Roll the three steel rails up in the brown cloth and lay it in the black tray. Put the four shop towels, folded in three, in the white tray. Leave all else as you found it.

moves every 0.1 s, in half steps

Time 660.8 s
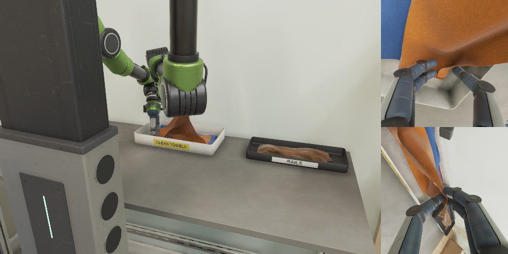C521 R495594543546567558533426558000t500494646i512506648m488504647e497552438 L463633567500599489502489401028t500523646i512478646m488478646e427530529

R498496499502500501500 L505496493496514499500e538440551
R498496499 L501496491497512501500t500497499i500501500m500501500e526458533
R498494496 L500496490t500491498i500505499m500505499e512484511
R498494496 L498496489t500497500i500502500m500502500e498508492
L498496489t500498500i500502500m500502500e490524479
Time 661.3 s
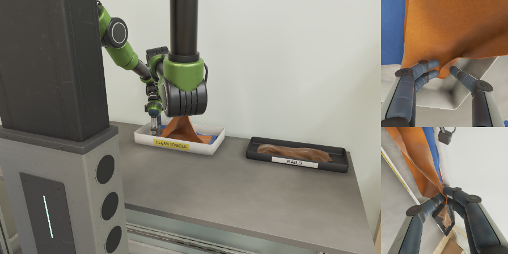C521 R495593544546567559534426558000t500494646i512506648m488504647e498552438 L464633566499599487495487401019t500517645i512481646m488482646e431523535

R498494499 L498498489t500494498i500506499m500506499e487526476
L497498486t500487495i500510497m500510497e488524479
R499496502 Lt500497501i500503501m500503501e490520483
L497498491500498500500t500505502i500497501m500497501
R500498500 L497498493t500501501i500500501m500500501
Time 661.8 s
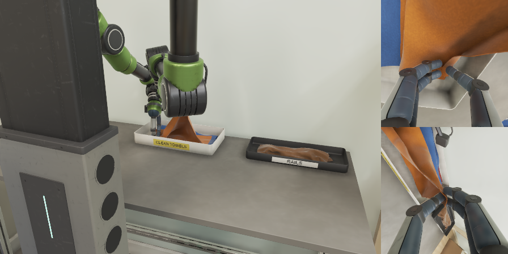C521 R495593544546566559534426558000t500494646i512506648m488504647e497552438 L464633565499599487495486401009t500512644i512486646m488486646e429528530

L497498493501496498500t500492497i500507498m500507498
L497496493t500486494i500511496m500511496
L497496493503496499500
R498498499 Lt500494498i500506498m500506498
L498496496502496501500
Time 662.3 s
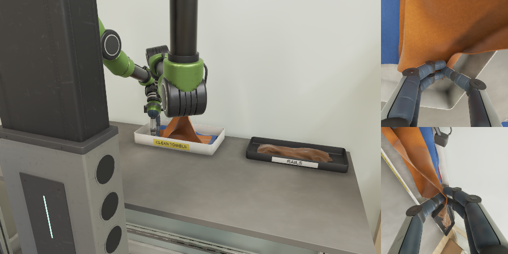C521 R495593544546567559534426558000t500494646i512506648m488504647e497552438 L463633564499599487497487401000t500503640i512494643m488494643e426532526

L498498496t500506506i500498504m500498504
Lt500505505m500498503
Lt500502503i500500502m500500502
Lt500497501i500504501m500504501
Lt500496500i500505500
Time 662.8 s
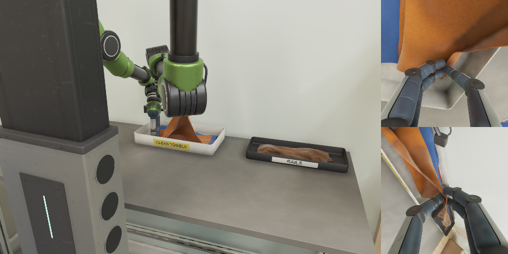C521 R495593544546567559534426558000t500494646i512506648m488504647e497552438 L463633564499599488498488401000t500506645i512493647m488494647e426533526

Lt500495500i500505500m500505500
Lt500497498i500504498m500504498
Lt500490495i500508496m500508496
Lt500485492i500512494m500512494
Lt500484492i500513494m500513494
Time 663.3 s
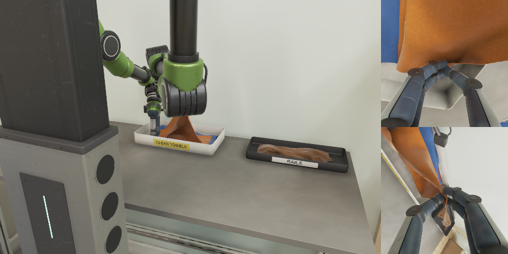C521 R495593544546567559534426558000t500494646i512506648m488504647e497552438 L463633564499599488498488401000t500502645i512497646m488497646e426533526

hold
hold
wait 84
L499494497504502498500t500489495i500510496m500510496
R499498497 L499490497508506496500t500490495i500509496m500509496
L499484497511508491500t500494497i500505497m500505497
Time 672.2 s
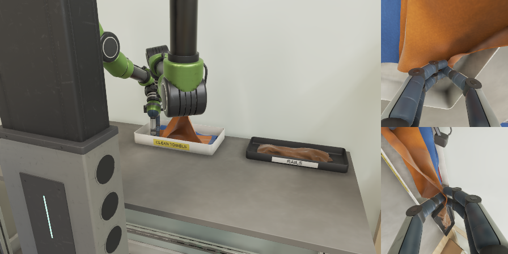C521 R495593544546567559534426558000t500494646i512506648m488504647e497552438 L463632564500599488498488401000t500502645i512497647m488497647e425534524

R498496496 L497482498514510490500t500500499i500501499m500501499
L497480498515510489500t500510501i500491500m500491500
R499494497 L495478497516512487500t500505500i500496500m500496500
R498492499501500498500 L495476497515514481500t500510500i500490500m500490500
R497488501502502497500 L492476497516514477500t500504500i500496500m500496500
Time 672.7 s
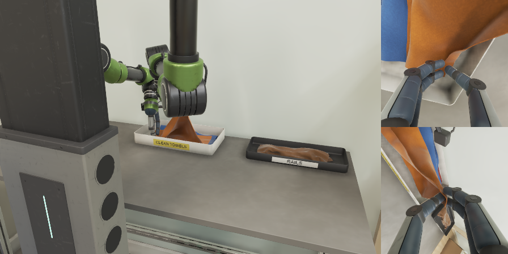C521 R495592544546566559534426558000t500494646i512506648m488504647e497552438 L463629564507600498490499401002t500510645i512491646m488491647e419542514

R493484500503502495500 L488474496515514471500t500507500i500493500m500493500
R490480500505502493500 L485472497514516469500
R489478502505502493500 L483472496514516466500t500505500i500495500m500495500
R486476503505502493500 L483472496514518466500t500504500i500496500m500496500
R486474503506504495500 L486472495514518466500t500504500i500496500m500496500
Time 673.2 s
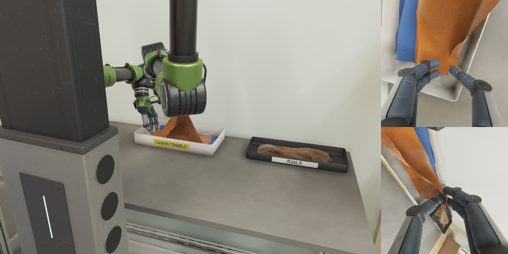C521 R493589544549563560532423555000t500494646i512506648m488504647e497552439 L461624564528596506480512403018t500518645i512483646m488483646e410547503

R488474504 L489472495514518466500t500504500i500496500m500496500
R488474504506502495500 L492474494512518465500
R489476502506502495500 L493478493511520464500t500503500i500497500m500497500
R491476503506502495500 L493478493510520465500
R492478502506502495500 L495480494507520466500t500503500i500497500m500497500
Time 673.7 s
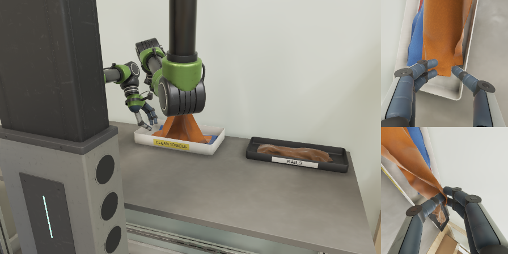C521 R491584545553559561530420552000t500494646i512506648m488504647e496552441 L460619563550586508473525407027t500523645i512479646m488479647e404550497

R492478502505502496500 L495480494508520467500
R492480502505502496500 L496482492506520467500t500503500i500497500m500497500
R493480503503502495500 L496484492506518470500
R493482503503502495500 L497484493505518472500t500502500i500497500m500497500
R494482501503502495500 L497486493505516475500i500498500m500498500
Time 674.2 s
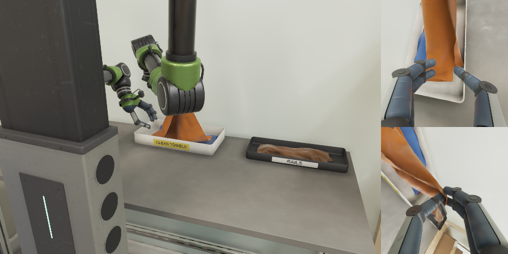C521 R490580546555556562529418549000t500494646i512506648m488504647e495552442 L459615562566575504468534412034t500526645i512475647m488475647e402550495

R494484501505502496500 L497488493506514477500
L497492493504510483500
hold
hold
hold
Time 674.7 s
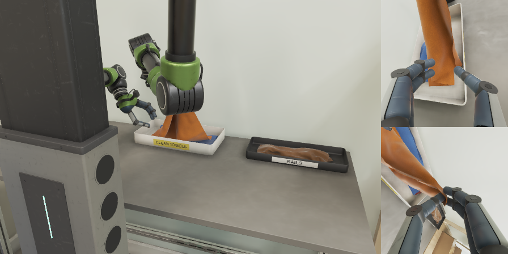C521 R489578547556554563527416547000t500494646i512506648m488504647e495552442 L459614562575566501466541415036t500527645i512474647m488474647e401551495

hold
hold
hold
L501498498
L502500497
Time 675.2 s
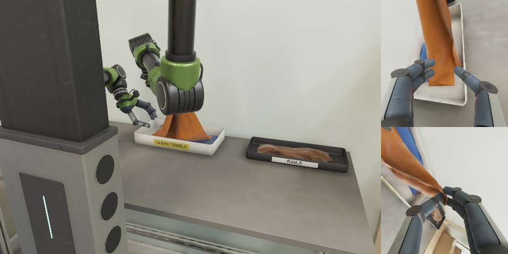C521 R489578547556554563527416547000t500494646i512506648m488504647e495552442 L459614562575566501466541415036t500527645i512474647m488474647e401551495

hold
L502500497
hold
hold
hold
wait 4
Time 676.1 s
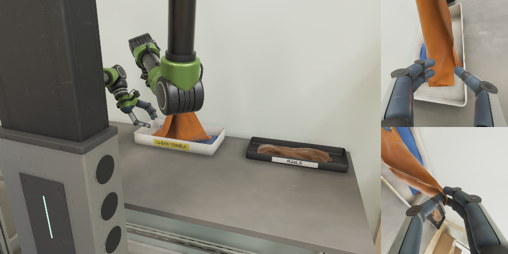C521 R489578547556554563527416547000t500494646i512506648m488504647e495552442 L460614561575566501466541415036t500527645i512474647m488474647e401551495

hold
hold
hold
hold
hold
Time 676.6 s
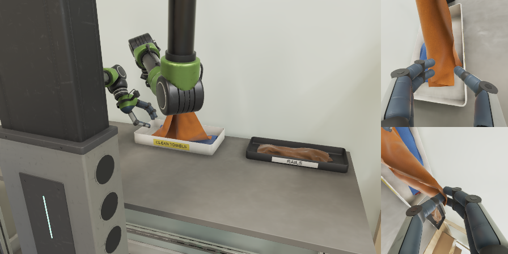C521 R489578547556554563527416547000t500494646i512506648m488504647e495552442 L460614561575566501466541415036t500527645i512474647m488474647e401551495

hold
hold
hold
hold
hold
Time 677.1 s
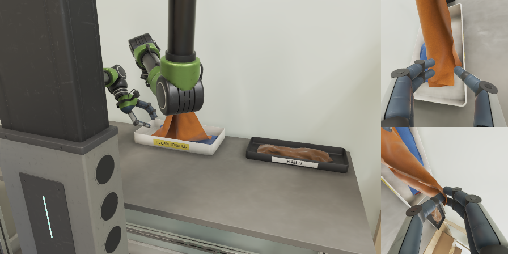C521 R489578547556554563527416547000t500494646i512506648m488504647e495552442 L460614561575566501466541415036t500527645i512474647m488474647e401551495

hold
hold
hold
hold
hold
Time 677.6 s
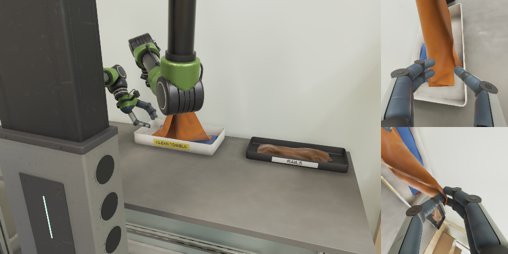C521 R489578547556554563527416547000t500494646i512506648m488504647e495552442 L460614561575566501466541415036t500527645i512474647m488474647e401551495

hold
hold
hold
hold
hold
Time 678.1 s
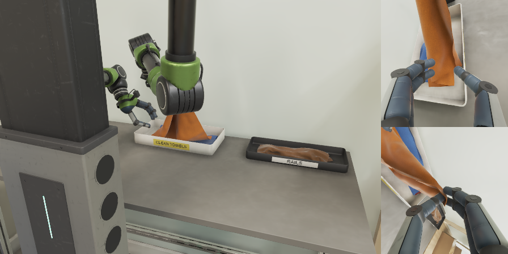C521 R489578547556554563527416547000t500494646i512506648m488504647e495552442 L460614561575566501466541415036t500527645i512474647m488474647e401551495

hold
hold
hold
hold
hold
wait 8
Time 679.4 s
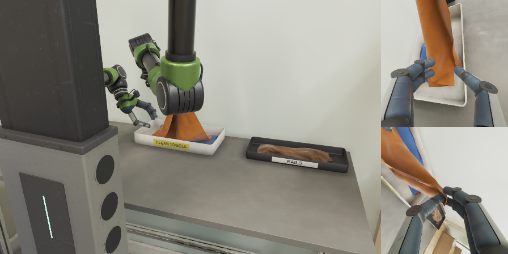C521 R489578547556554563527416547000t500494646i512506648m488504647e495552442 L460614561575566501466541415036t500527645i512474647m488474647e401551495

hold
hold
hold
hold
hold
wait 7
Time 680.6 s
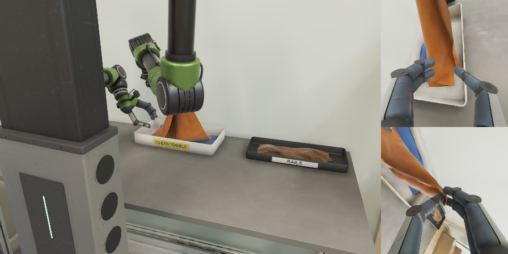C521 R489578547556554563527416547000t500494646i512506648m488504647e495552442 L460614561575566501466541415036t500527645i512474647m488474647e401551495

hold
hold
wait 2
R500490500501500498500
R501482503504500498500
R500472507505500496500
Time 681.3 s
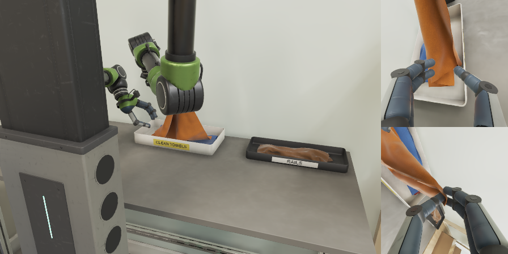C521 R489577547557553563527416546000t500494646i512506648m488504647e495552443 L460614561575566501466541415036t500527645i512474647m488474647e401551495

R499468509507500497500
R499464509508500496500
R499462509508500496500
R500460510508500496500
R499458512508500496500
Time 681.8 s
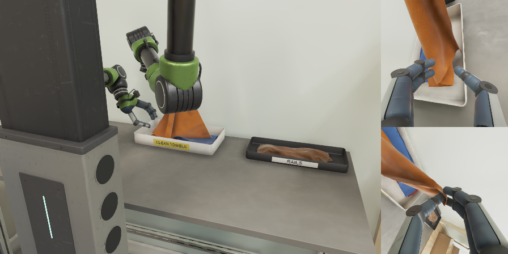C521 R489570550558548566525413542000t500494646i512506648m488504647e494552444 L460614561575566501466541415036t500527645i512474647m488474647e401551495

R499460512508500496500
R500462510506500495500
R500466510506502495500
R500470507505502496500
R499478504
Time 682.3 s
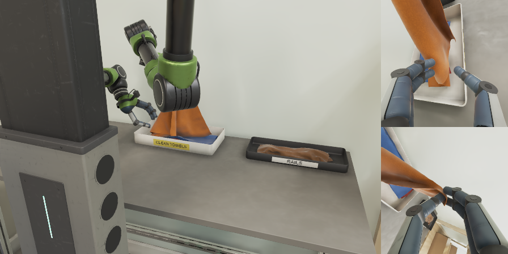C521 R489563552560544567522411539000t500494646i512506648m488504647e493551447 L460614562575566501466541415036t500527645i512474647m488474647e401551495

R500486500504500498500
hold
hold
hold
hold
